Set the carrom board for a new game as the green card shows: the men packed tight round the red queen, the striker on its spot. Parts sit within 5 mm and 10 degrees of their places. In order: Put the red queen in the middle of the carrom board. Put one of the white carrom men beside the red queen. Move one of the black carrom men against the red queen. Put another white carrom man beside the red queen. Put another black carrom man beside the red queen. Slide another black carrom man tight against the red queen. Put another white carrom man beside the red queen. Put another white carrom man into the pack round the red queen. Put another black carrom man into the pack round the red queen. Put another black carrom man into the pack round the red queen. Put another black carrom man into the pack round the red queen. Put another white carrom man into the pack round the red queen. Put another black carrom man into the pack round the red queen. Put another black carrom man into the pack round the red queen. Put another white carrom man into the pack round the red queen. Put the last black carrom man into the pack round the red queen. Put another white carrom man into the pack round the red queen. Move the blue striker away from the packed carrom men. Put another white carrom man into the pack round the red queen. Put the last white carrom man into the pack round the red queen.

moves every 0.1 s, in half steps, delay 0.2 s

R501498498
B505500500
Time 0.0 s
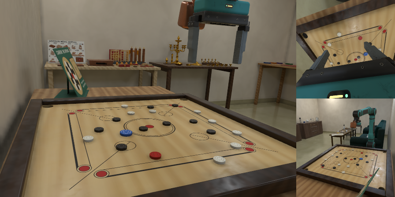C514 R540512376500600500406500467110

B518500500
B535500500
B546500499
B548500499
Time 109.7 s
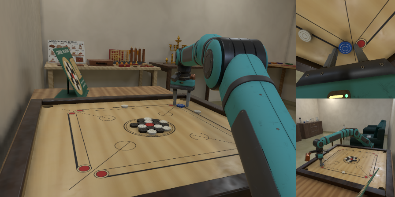C514 R546575515500600500409500540055

R501484497
R502472495500498500490
R508466483500490500500
R519468468500478500500
R534474448500464500500
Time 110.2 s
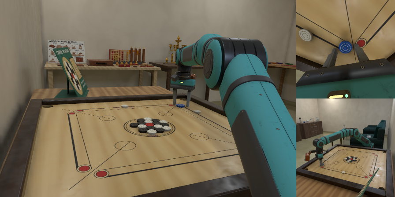C514 R546574515500600500408500540052

R546480432500454500500
R553488420500448500500
R554496419500446500500
R550502423500448500500
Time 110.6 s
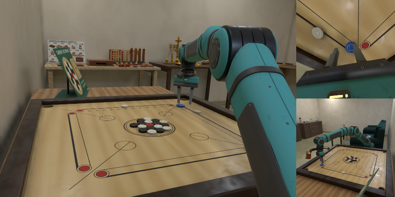C514 R550570510500600500404500527045

R544508434500454500500
R533508450500466500500
R520506466500478500500
R511502481500488500500
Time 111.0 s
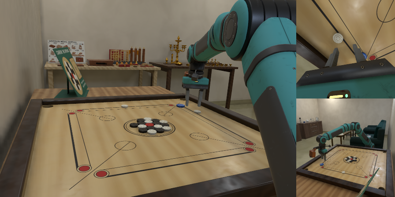C514 R558570498500600500400500500045

hold
hold
hold
R498496498
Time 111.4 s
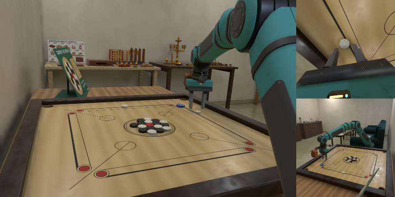C514 R561572494500600500401500490045

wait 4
R498496498
hold
hold
R498506498
R498516498500498500500
R498520498
R498516498
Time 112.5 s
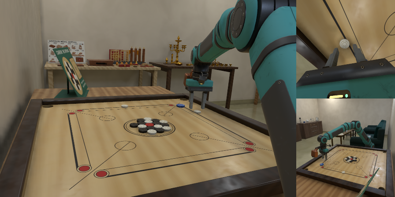C514 R561572494500600499401500490045

hold
hold
hold
R500498498502500500483
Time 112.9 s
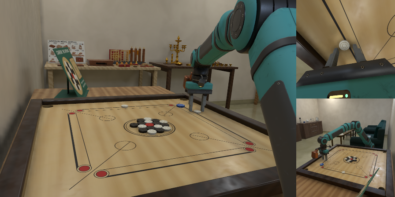C514 R561575494500600499401500489045

hold
hold
hold
R493488493
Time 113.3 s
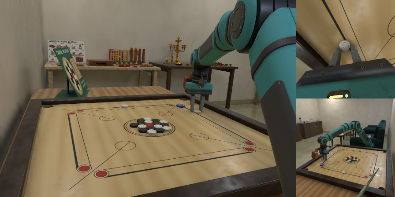C514 R561575494500600500401500489030

R483476488
R463468476500494500500
R440468461500482500500
R416474446500470500500
